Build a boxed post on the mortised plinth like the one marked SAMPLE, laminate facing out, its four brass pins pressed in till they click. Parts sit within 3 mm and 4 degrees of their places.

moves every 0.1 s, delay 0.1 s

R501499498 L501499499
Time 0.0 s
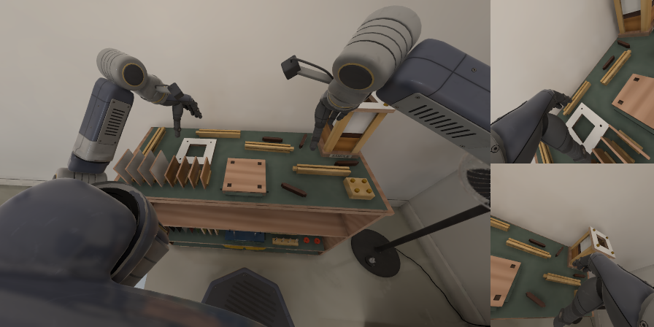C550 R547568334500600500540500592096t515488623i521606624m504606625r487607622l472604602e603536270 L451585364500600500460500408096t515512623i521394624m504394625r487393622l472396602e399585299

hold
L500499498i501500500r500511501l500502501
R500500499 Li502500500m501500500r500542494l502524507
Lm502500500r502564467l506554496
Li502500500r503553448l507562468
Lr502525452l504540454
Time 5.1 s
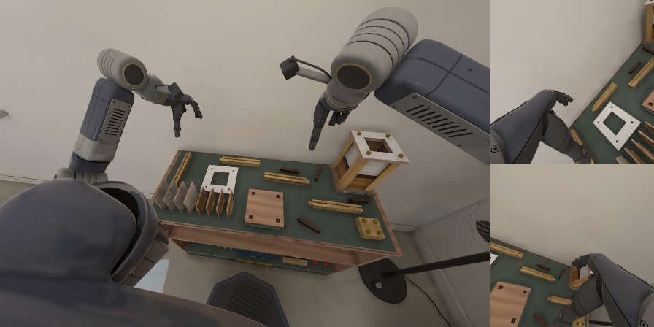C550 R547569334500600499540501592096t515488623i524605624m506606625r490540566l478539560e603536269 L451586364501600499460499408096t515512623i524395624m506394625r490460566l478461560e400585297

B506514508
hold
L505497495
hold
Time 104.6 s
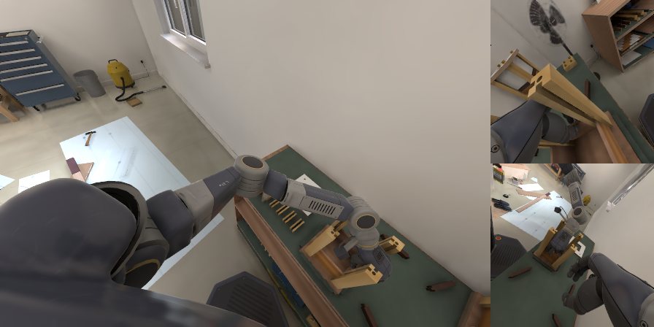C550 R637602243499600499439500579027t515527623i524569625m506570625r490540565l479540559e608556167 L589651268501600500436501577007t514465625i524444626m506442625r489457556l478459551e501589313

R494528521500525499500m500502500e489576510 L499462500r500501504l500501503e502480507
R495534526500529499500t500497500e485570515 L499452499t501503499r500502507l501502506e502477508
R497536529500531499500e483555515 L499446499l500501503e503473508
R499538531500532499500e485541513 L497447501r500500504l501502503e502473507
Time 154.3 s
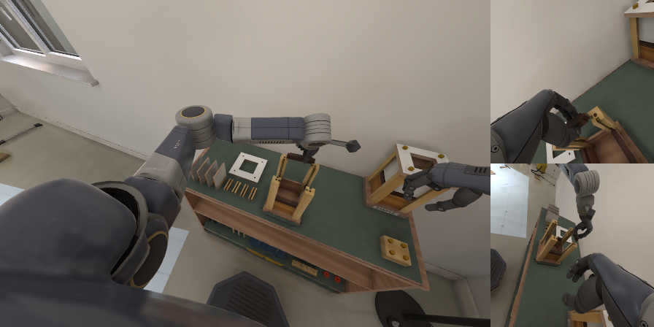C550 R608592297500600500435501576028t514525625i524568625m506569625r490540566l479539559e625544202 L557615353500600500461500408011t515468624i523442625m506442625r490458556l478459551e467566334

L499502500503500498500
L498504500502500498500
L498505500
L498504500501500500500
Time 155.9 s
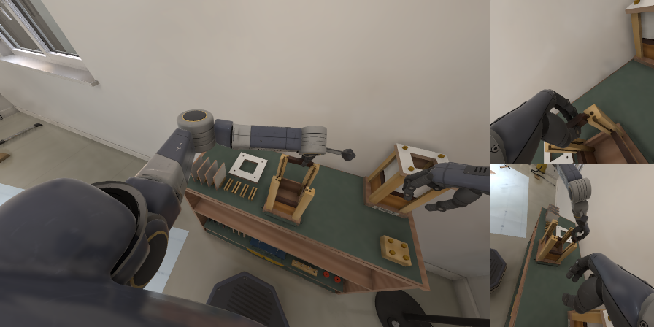C550 R608592297500600500435501576028t514525625i524568625m506569625r490540566l479539559e625544202 L557620353501600504462505408011t515468624i523442625m506442625r490458556l478459551e467569334

L499512499
L499521499499500500500
L499528499e501512498
L499533500e502514497
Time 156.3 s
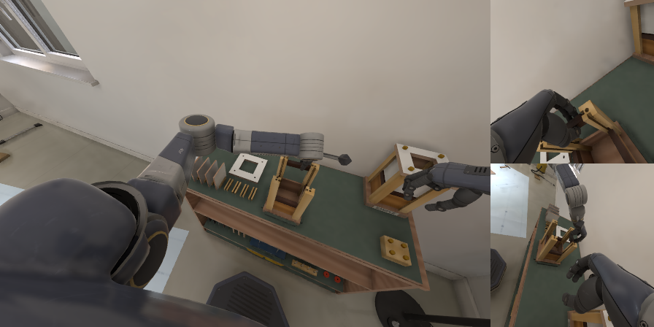C550 R608591297500600500435501576028t514525625i524568625m506569625r490540566l479539559e625544202 L558628353501600504462504408011t514468624i523443625m506442625r490457556l478458551e467572333

L499535499e502517496
L499534499e502518495
L499533499e503516495
L498527499
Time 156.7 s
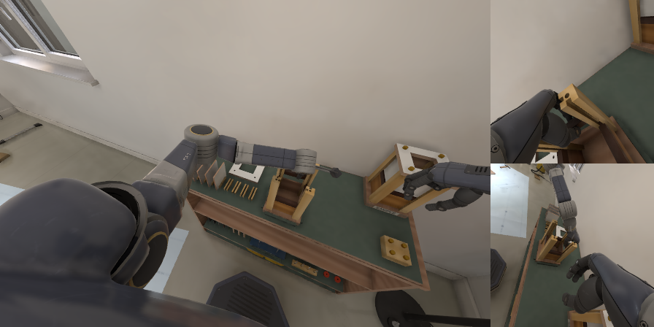C550 R608591297500600500435501576028t514525625i524568625m506569625r490540566l479539559e625544202 L558643353501600503462504408011t514468624i523443625m506442625r490457556l478458551e468579332

L498520500
L499512500
L498507500
L498503499
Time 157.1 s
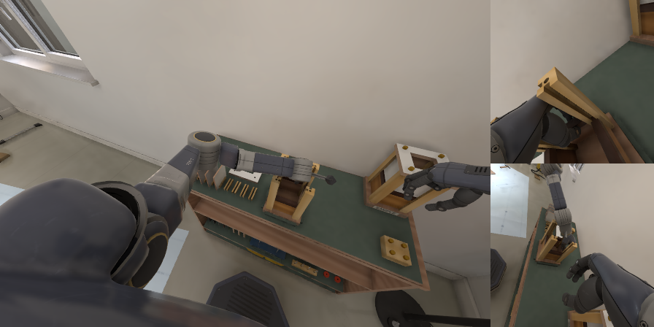C550 R608591297500600500435501576028t514525625i524568625m506569625r490540566l479539559e625544202 L558651353501600504462504408011t514468624i523442625m506442625r490457556l478458551e469583330

hold
hold
hold
Lt501492498i500504499m500504499
L499499500t500501500i500501500m500501500
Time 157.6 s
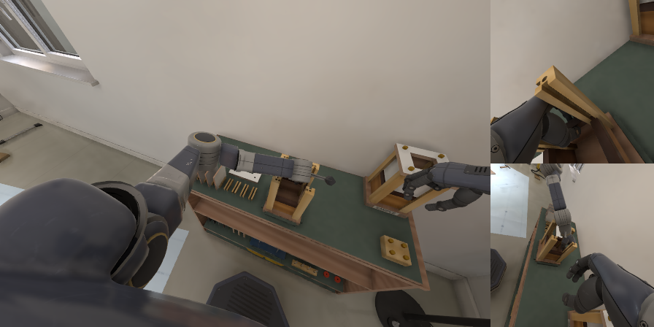C550 R608591297500600500435501576028t514525625i524568625m506569625r490540566l479539559e625544202 L558652353501600504462504408011t514468624i523442625m506442625r490457556l478458551e469584330

L499494499t500502500i500498500m500498500
L498487499t500503500i499497500m500497500
L498475500t500503500i500496500m500496500e498488504
L499464500t500506500i500492500m500492500r500501502l500501501e498481506
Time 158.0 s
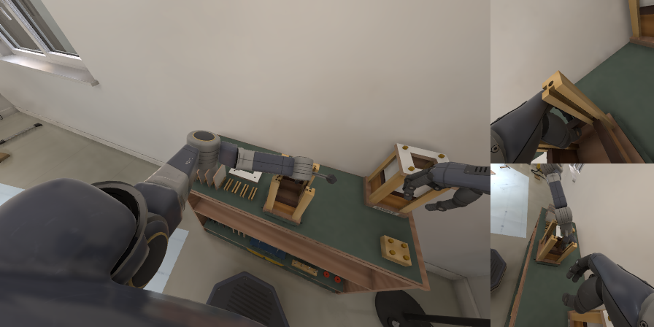C550 R608591297500600499435501576028t514525625i524568625m506569625r490540566l479539559e625544202 L557648353501600504462504408016t515471625i523440625m506440625r490457556l478458551e468583330

L499455499t500503500i501493500r500504504l500500503e499479506
L499451499r500501505l500501504e499476506
L499454499i500497500m500498500r500501503l501502506e499476505
L499461499i500499500m500499500r500499505
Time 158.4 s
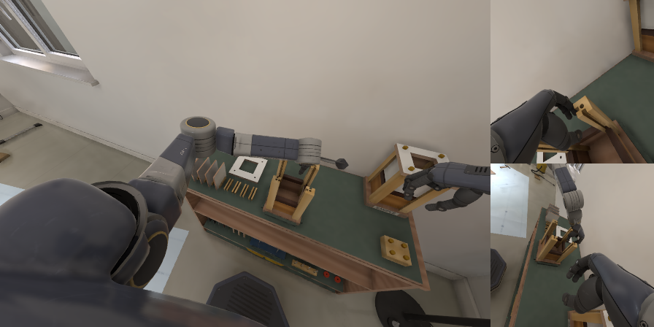C550 R608591297500600500435501576028t514525625i524568625m506569625r490540566l479539559e625544202 L558628353502600504462504408027t514475625i524433625m506433625r490459560l478459554e467573333

L499472500l500500503
L498483500l500500502
L498493499r500500502
hold
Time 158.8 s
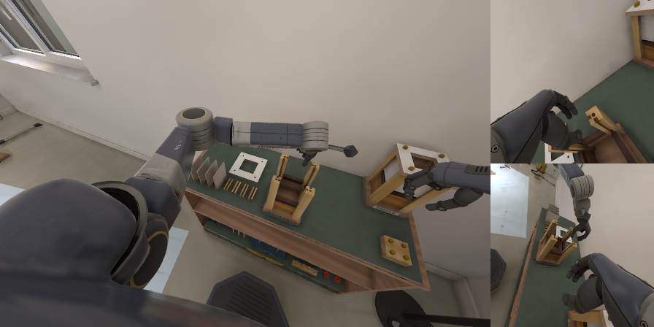C550 R608591297500600500435501576028t514525625i524568625m506569625r490540566l479539559e625544202 L558617353501600504462504408028t514475625i524432625m506432625r490459564l478460558e467567334

hold
Lr500501501l501500501
L498498500t501498500
L495494502500502500500t501494499i500503500m500502500l501500500
L491488505500505500500t500498500i500502500
L484478509500509500500t500494498i500503499m500503499e478489503
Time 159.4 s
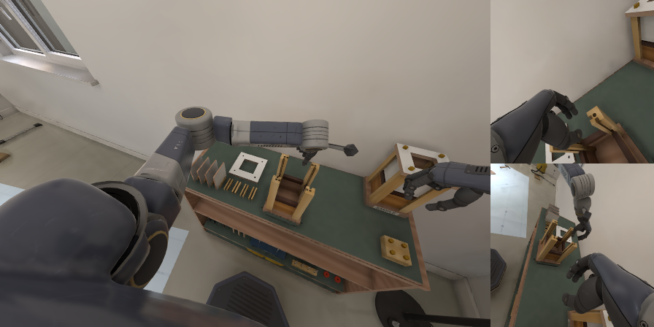C550 R608591297500600500435501576028t514525625i524568625m506569625r490540566l479539559e625544202 L557616354501600504461504408026t515473624i524432625m506432625r490460566l479461560e466567334

L477468513500513500500t500501500i500501500m500501500e467484503
L468464516500518500500
L460465516499522500500
L453473514499525500500
